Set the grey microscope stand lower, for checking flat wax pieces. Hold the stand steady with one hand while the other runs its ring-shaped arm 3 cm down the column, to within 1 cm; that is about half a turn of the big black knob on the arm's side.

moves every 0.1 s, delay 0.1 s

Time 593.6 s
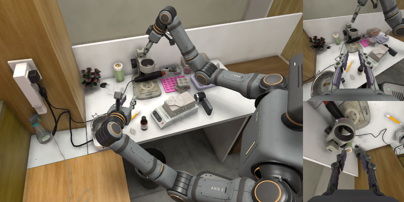C548 R496653479456589512473500404042e570659441 L479654395518532593598498482030e529683317

done
